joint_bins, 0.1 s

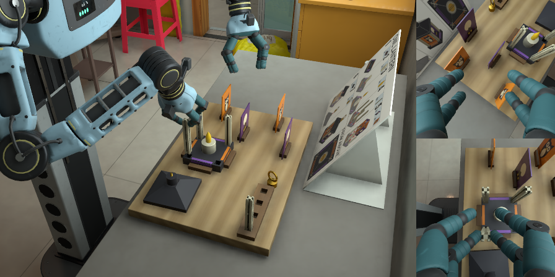R joints 17 30 -40 124 -125 88 -123, 351 -24 166, 0 51 -86, 100 0 0, 25, tips 19 -20 131, 19 21 131, -19 12 131, -19 -12 131. L joints 9 59 -18 126 -112 73 -105, 430 202 198, 28 -41 -87, -82 -57 0, 60, tips 19 38 131, 19 -38 131, -19 -38 131, -19 38 131. Torso joints 757. Base. Camera 736 -826 798, -30 72 -62, 93 36 -3

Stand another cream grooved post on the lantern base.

128 128 128 127 128 127 127 57 128 128 128 128 128 128 128 128 128 128 128 128 128 128 128 128 128 128 128 138 128 128 128 128 128 128 128 128 128 128 128 128 128 128 128 128
